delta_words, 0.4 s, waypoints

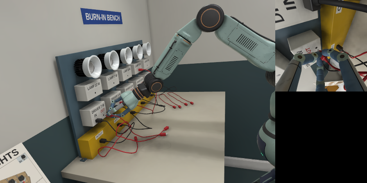R -173 339 884, -87 49 -5, 37 60 -71, 5, tips 0 -7 144, 12 4 146, -12 4 146. Base. Camera 1298, -3 27 96, 99 13 0

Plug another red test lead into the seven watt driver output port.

R left 11 up 1 away 4 tipaway 0 open 2t500513492i476489484m525489483 B500500500
